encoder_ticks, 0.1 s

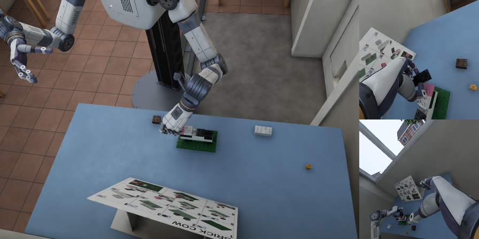R joints 36 18 -8 112 75 -72 60, 538 -48 341, -19 96 -19, 98 19 -3, 96, tips 15 -12 123, 21 106 124, 4 106 125, -13 107 122, -28 104 102. L joints 6 34 27 112 58 -96 -28, 463 417 102, 4 -2 -100, -89 45 -4, 16, tips 17 -25 107, 18 -66 108, 6 -45 63, -10 -43 56, -22 -41 51. Torso joints 615. Base. Camera 838 742 1002, -40 -31 -86, -48 87 -9
2456,2250,1962,3319,2903,1231,2727,96,15,-12,123,21,106,124,4,106,125,-13,107,122,-28,104,102,2118,2434,2359,3326,2704,961,1730,16,17,-25,107,18,-66,108,6,-45,63,-10,-43,56,-22,-41,51,615,0,0,2048

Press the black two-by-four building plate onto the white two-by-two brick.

2456,2250,1962,3319,2903,1230,2727,96,15,-12,123,21,106,124,4,106,125,-13,107,122,-28,104,102,2128,2462,2369,3273,2790,933,1621,1,16,-34,103,20,-55,104,6,-45,64,-10,-44,56,-21,-41,52,614,0,0,2048
